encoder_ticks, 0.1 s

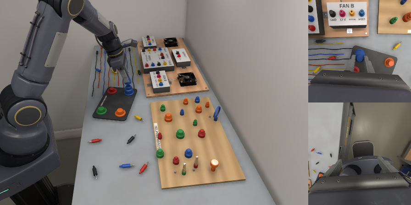R joints -61 23 -9 87 -9 87 55, 303 54 324, 0 0 -100, 0 -100 0, 110. L joints 99 15 -32 103 45 49 -90, -125 589 96, 10 22 -97, 91 -42 0, 25. Torso joints 533. Base. Camera 711 338 671, -70 32 -64, 44 90 -3
1350,2306,1948,3040,1950,3034,2668,110,3177,2219,1689,3222,2556,2610,1022,25,533,0,0,2048

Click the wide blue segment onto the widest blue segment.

1350,2306,1948,3040,1950,3034,2668,110,3176,2219,1690,3224,2556,2607,1023,0,533,0,0,2048
